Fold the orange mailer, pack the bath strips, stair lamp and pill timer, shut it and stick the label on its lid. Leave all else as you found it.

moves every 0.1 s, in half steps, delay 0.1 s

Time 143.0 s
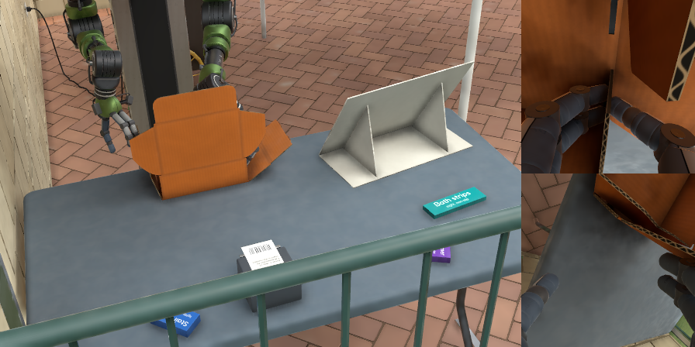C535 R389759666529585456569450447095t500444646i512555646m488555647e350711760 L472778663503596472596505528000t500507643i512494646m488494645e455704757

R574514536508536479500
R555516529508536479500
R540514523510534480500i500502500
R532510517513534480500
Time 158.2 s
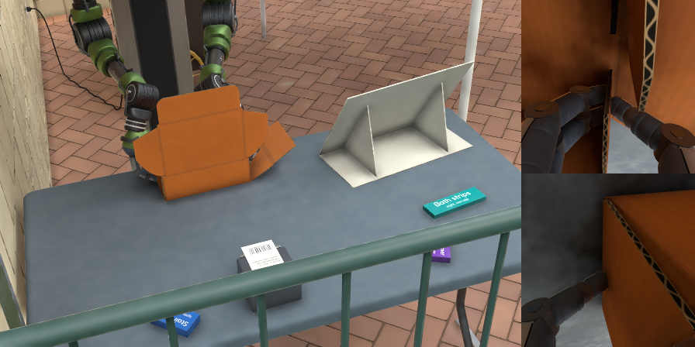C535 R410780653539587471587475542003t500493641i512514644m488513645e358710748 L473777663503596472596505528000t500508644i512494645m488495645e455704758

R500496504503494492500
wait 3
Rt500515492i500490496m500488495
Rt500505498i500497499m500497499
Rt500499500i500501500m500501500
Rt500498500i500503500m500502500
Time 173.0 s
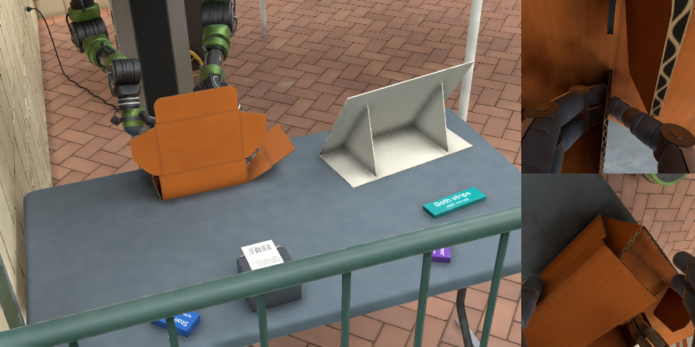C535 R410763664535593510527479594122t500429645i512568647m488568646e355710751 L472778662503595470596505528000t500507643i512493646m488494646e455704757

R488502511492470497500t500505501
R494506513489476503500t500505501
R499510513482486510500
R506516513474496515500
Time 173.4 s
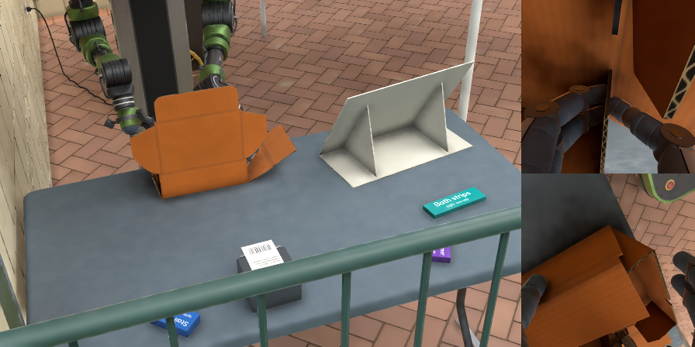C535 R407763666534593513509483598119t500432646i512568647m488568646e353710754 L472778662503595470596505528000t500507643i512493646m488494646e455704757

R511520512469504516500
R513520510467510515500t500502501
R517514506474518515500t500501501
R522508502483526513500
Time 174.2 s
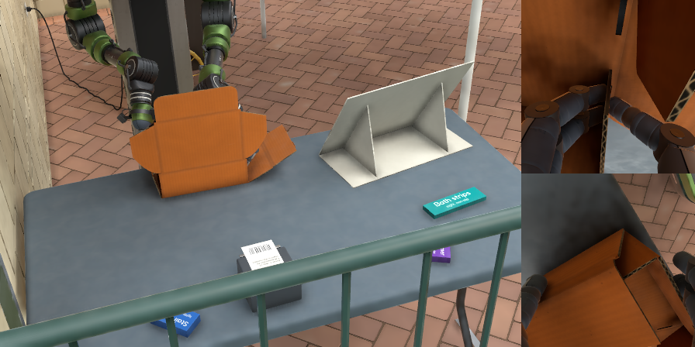C535 R410768667519597487527508596120t500431646i512568647m488568646e351711759 L472778662503595470596505528000t500507643i512493646m488494646e455704757

R524500491497536493500m500499501
R521498492495532492500
R516500493496522495500m500498501 Li500522488m500522488
hold
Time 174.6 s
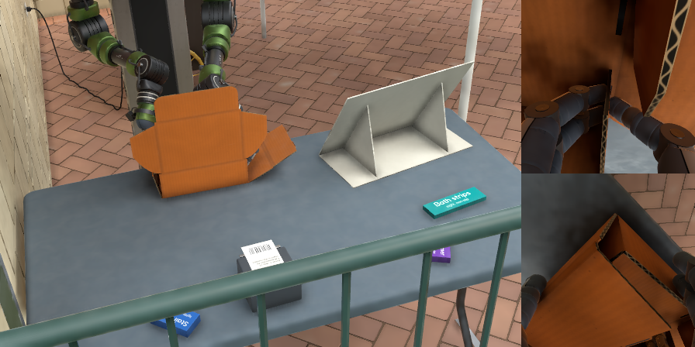C535 R414768666518597481547508588121t500431645i512568647m488570646e354710755 L472778661503595470596505528000t500507643i512493646m488494646e455704757

Rm500496502
Rm500495502
Rm500494502
Rm500493502
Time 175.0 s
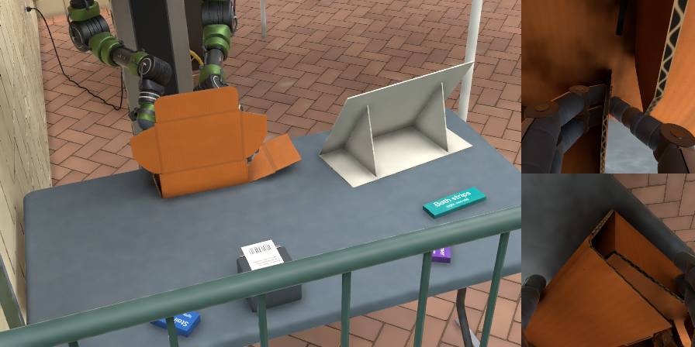C535 R414768666519596480550508586122t500431645i512568647m488571646e354710755 L472778661503595470596505528000t500507643i512493646m488494646e455704757

hold
Rm500492502
hold
R506498499498502499500t500505502i500497501m500495502
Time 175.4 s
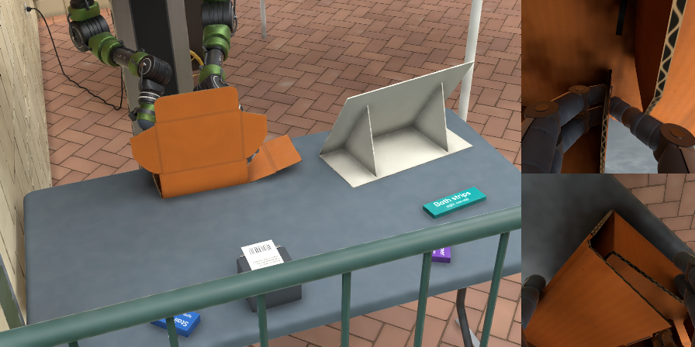C535 R414768666519596480550508586122t500430645i512568647m488570646e354710755 L472778661503595470596505528000t500507643i512493646m488494646e455704757

R507500500497500501500t500513503i500492502m500491503
R508500503497496501500t500520504i500486503m500485504 L501512503504500500500
R510502504496494502500t500521503i500486502m500482504 L501510503508500503500
R510502504496494502500t500514502m500482503 L501508503
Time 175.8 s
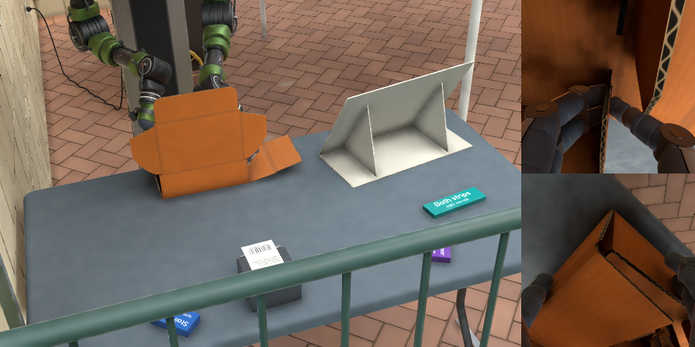C535 R415768666519596480548509587106t500440648i512558649m488568647e354710755 L472778661503595470596505528000t500507643i512493646m488494646e455704757

R510504504496494502500t500507501i500498500m500488502 L503506502511500502500
R509502505496494502500t500503500i500504499m500491501
Rt500500499i500506498m500494500 L501506503i500524487m500521489
Rt500498499i500506498m500497500
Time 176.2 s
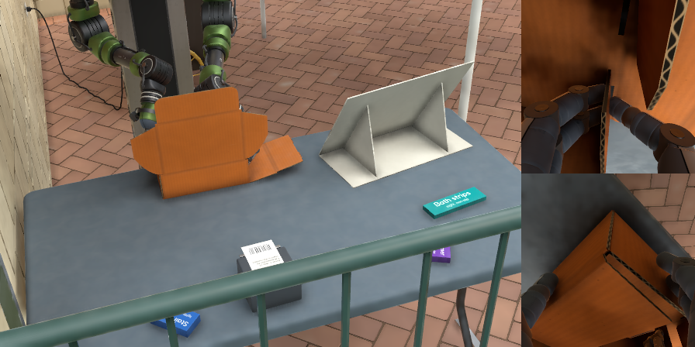C535 R416768667518596479544511589100t500441648i512555649m488563648e353711756 L472778661503597474596505528000t500507643i512493646m488494646e455703755

Rt500498499i500505499m500499500
R503500499498500499500t500498499i500504499m500501500 L500506504
Ri500503499
Rt500498500i500503500m500501500
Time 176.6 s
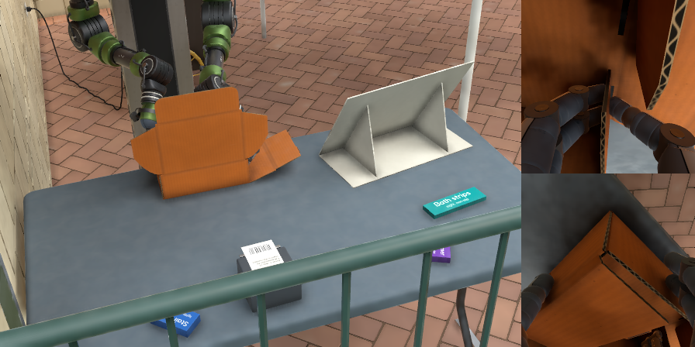C535 R416769667518596479544511589107t500438646i512561647m488563647e353711756 L472778661503597474596505528000t500507643i512492646m488494646e455703755

Ri500502500
Rm500501500
Ri500501500
R499498502500498500500t500503500i500499500m500498500
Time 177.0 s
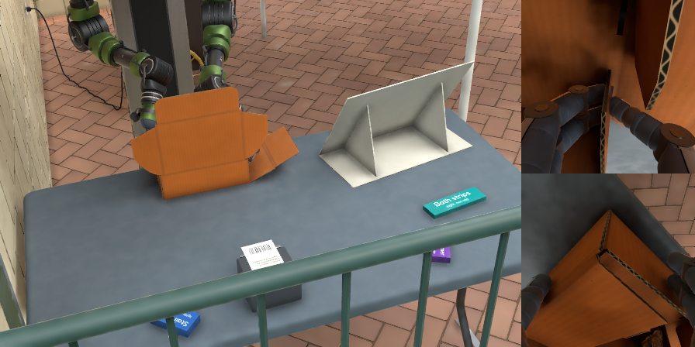C535 R416769667518596479544511589111t500436646i512563647m488564647e353711756 L472778661503597474596505528000t500507643i512492646m488494646e455703755

R491498504500484500500t500514502i500490502m500489502 L500508504
R482498506500470500500t500527502i500480502m500479503 L500512504
R479500508500458500500t500535499i500474501m500472502 L500514504
R474500508498456499500t500530499i500480500m500475501 L500516504
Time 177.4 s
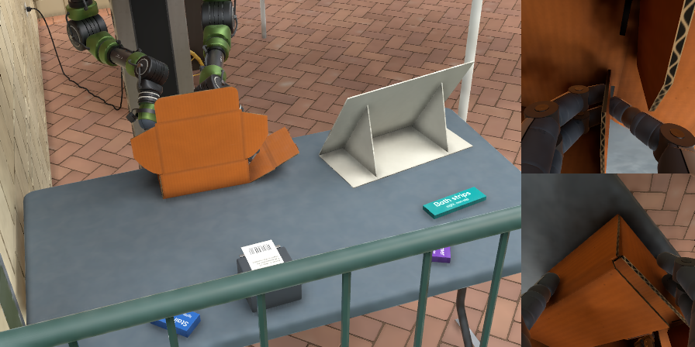C535 R414768667520596481535511593090t500447648i512550649m488558648e352711758 L472778661503597474596505528000t500507643i512492646m488494646e455703755

R457498504498468499500t500529494i500481497m500468497 L500518504
R438496502t500530491i500479495m500470495
R423494499t500532487i500474491m500466491
R417486501t500525490i500476492m500471491 Li500522488m500522488
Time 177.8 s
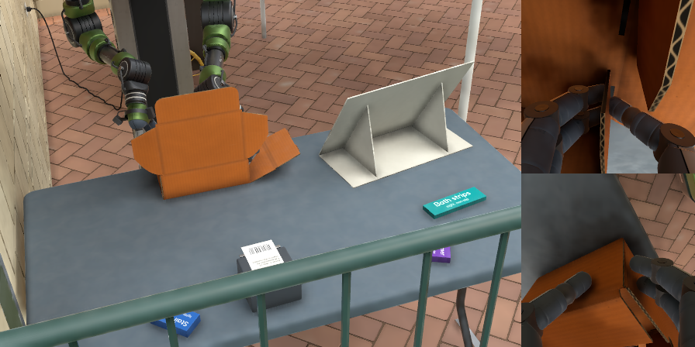C535 R406768668524596484519511598030t500481641i512525645m488530646e347710764 L472778661503596474596505529000t500507643i512492646m488494645e455703754

R433450501t500485506i500507502m500503502
R460416501502502501500
R484426499503504499500t500479508i500515505
R497456501
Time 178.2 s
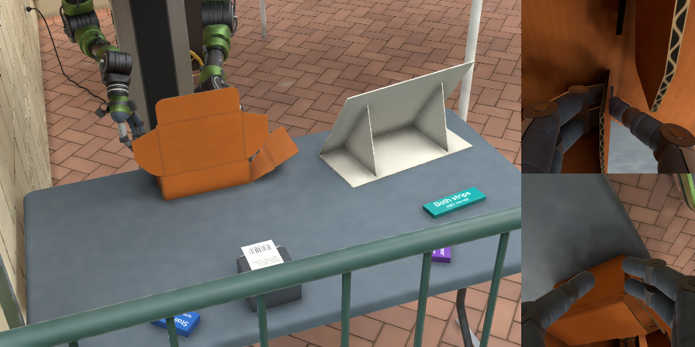C535 R396759668524596484519511598032t500475644i512524645m488525646e344710770 L472778661503596474596505529000t500506643i512492646m488494645e455703754

hold
Ri500501500
hold
L500500500500500500500
hold
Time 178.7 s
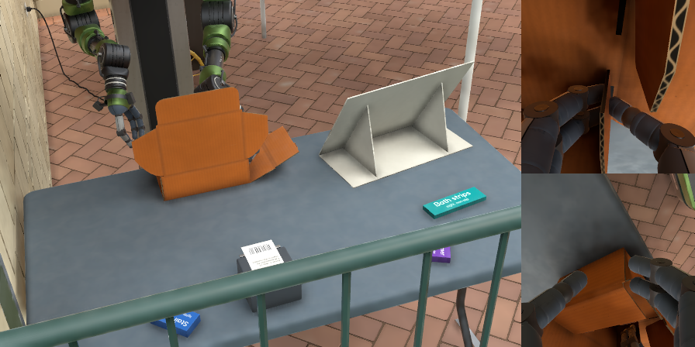C535 R396756668524596485520510597040t500471646i512528646m488528647e345710770 L472778661503596474596505528000t500506643i512492646m488494645e455703754

hold
hold
hold
hold
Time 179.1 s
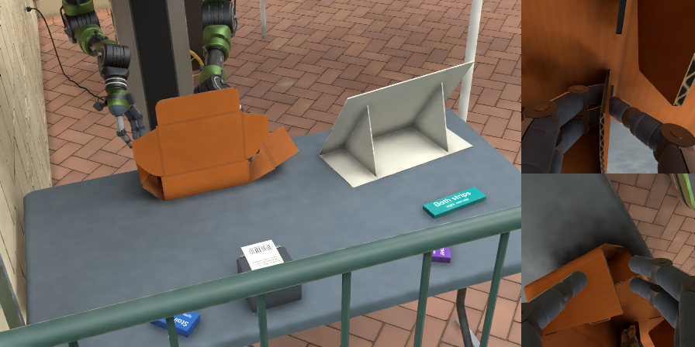C535 R396756668524596485520510597040t500471646i512528646m488528647e345710770 L472777661503596473596505529000t500507643i512492646m488494645e455703755

hold
hold
R495496504502498501500 L500510504
R499490502507500500500 L497516508504502500500
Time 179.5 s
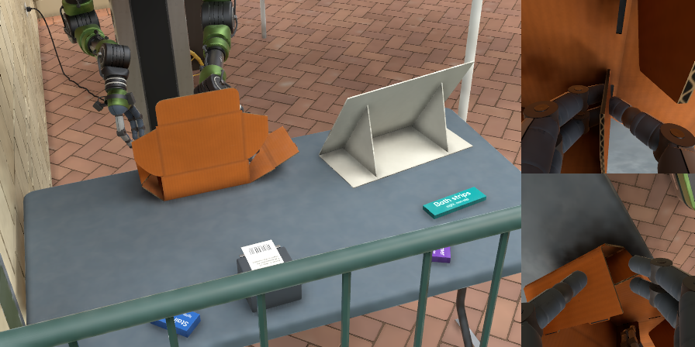C535 R396756668524596485520510597040t500471646i512528646m488528647e345710770 L472777661503596473596505529000t500507643i512492646m488494645e455703755

R520470482520520491500 L499518509
R553452460532546480500
R585448447536568473500
R605458445534580472500
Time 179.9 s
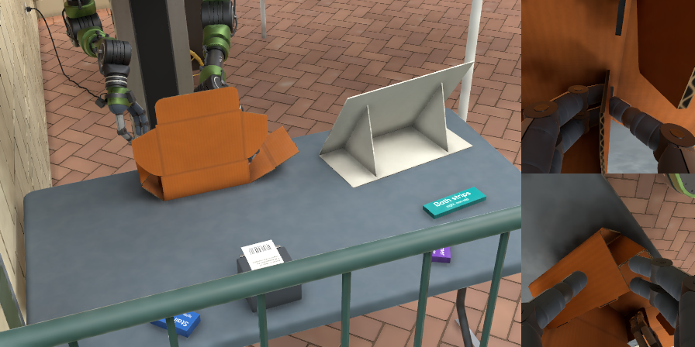C535 R400751665529595492534497594040t500471646i512528646m488528647e348710763 L472778661503596473596505528000t500506643i512492646m488494645e455703755

R615470447526586476500
R619482449518592483500
R622494451512594491500
R617506455509590496500
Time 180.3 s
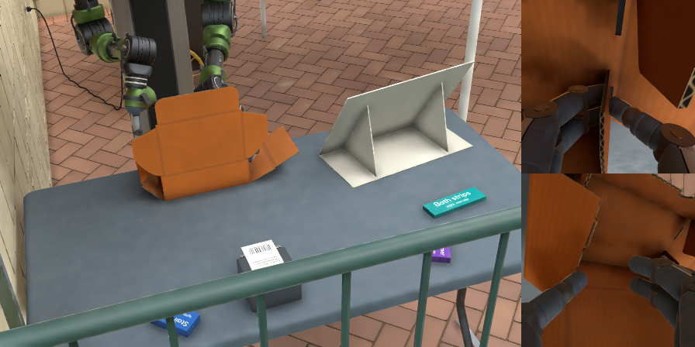C535 R420747656537592489574477564040t500471646i512528646m488528647e361709744 L472778661503596473596505528000t500506643i512492646m488494645e455703755

R583526469504564500500
R544544485
R514558497500512500500
R503560499
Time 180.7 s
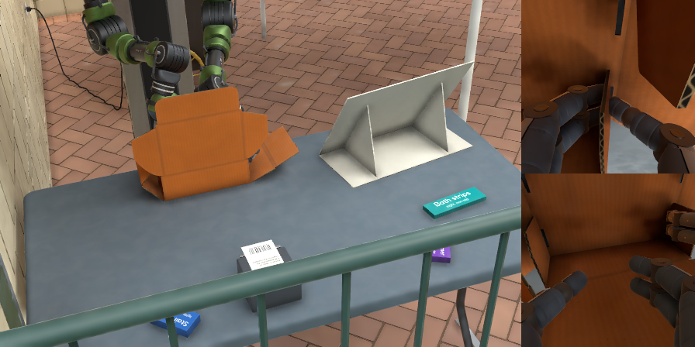C535 R433751650532593480591476535040t500471646i512528646m488528647e374704732 L472778661503596473596505528000t500506643i512492646m488494645e455703755

R498544499
hold
R499508502
hold
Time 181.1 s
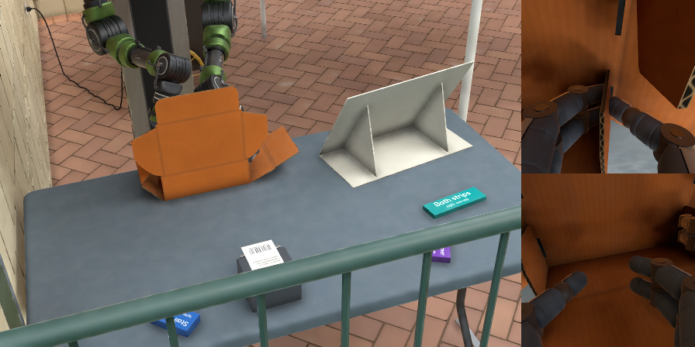C535 R433758650533592480591475534040t500471646i512528646m488528647e374704732 L472778661503596473596505528000t500506643i512492646m488494645e455703755

hold
hold
hold
R500498500
R498498499
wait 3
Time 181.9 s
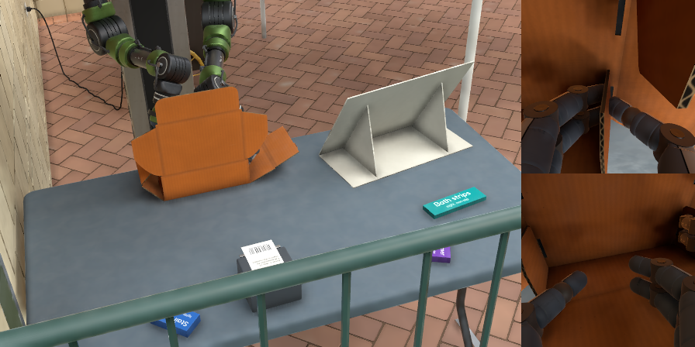C535 R433758650533592480591475534040t500471646i512528646m488528647e373704733 L472778661503596473596505528000t500506643i512492646m488494645e455703755

R476500492499502506500t500501500m500499500
R453502485498504511500t500505499i500497499m500497499
R435502479496504514500t500502500i500498500m500498500
R431504478495504516500t500505499i500496500m500496500
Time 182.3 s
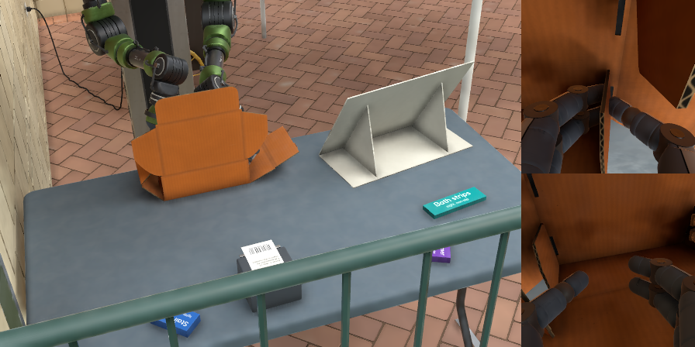C535 R428759649529593479592479533036t500474645i512527646m488526646e373704733 L472778661503596473596505528000t500506643i512492646m488494645e455703755

R431506478497504517500t500499500i500500501m500500501
R433514482496504518500
R450530497500504519500m500501500
R469546512501504517500
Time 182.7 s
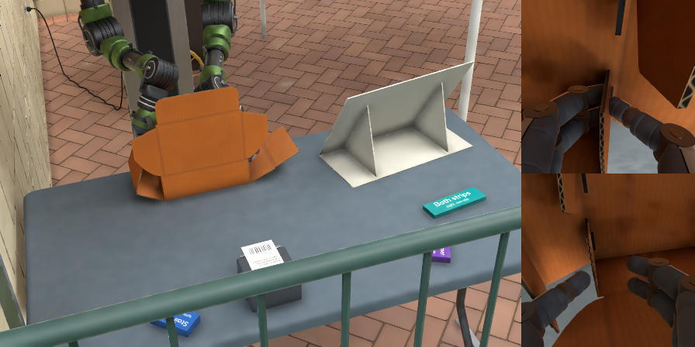C535 R416760645519595476594489531035t500474645i512526647m488526647e370705733 L472778661503596473596505528000t500506643i512492646m488494645e455703755

R486540515502502513500t500499501
Rt500499501
hold
Rt500499500
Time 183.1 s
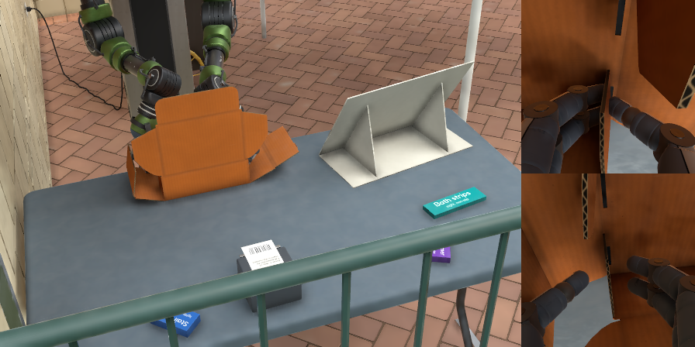C535 R413766647513596477595495530036t500473646i512526647m488526647e370705733 L472778661503596473596505528000t500506643i512492646m488494645e455703755

hold
hold
R502520497t500506500i500494500m500495500
R504540490
R506556487t500506500i500494500m500495500
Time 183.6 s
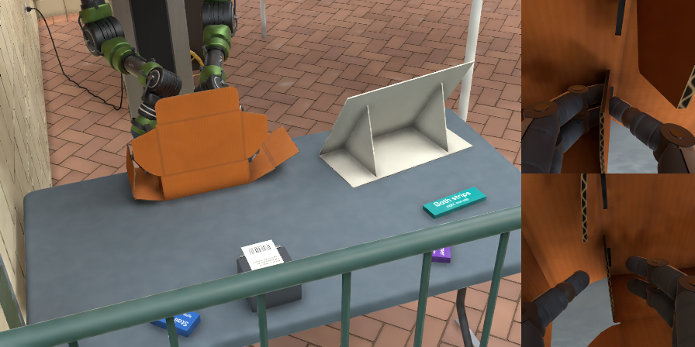C535 R413768646512596477595495530032t500475646i512523647m488524647e371705733 L472778661503596473596505528000t500506643i512492646m488494645e455703755

R506556487t500506500i500494500m500495500
R504538490t500506500i500494500m500495500
R502520497t500506500i500494500m500495500
Rt500506500i500494500m500495500
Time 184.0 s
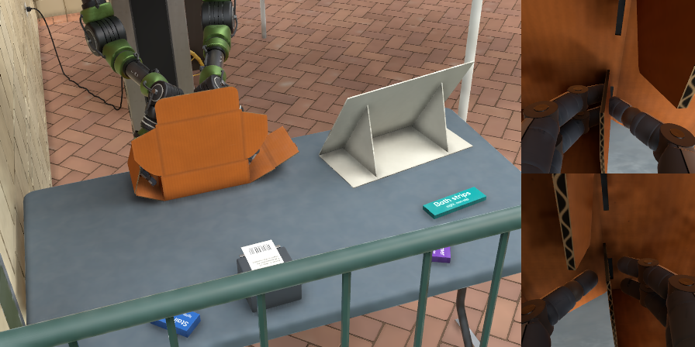C535 R414776644512596477595495530018t500482646i512516647m488518647e373703730 L472778661503596473596505528000t500506643i512492646m488494645e455703755

Rt500506500i500494500m500495500
Rt500506500i500494500m500495500
Rt500506500i500494500m500495500
Rt500506500i500494500m500495500
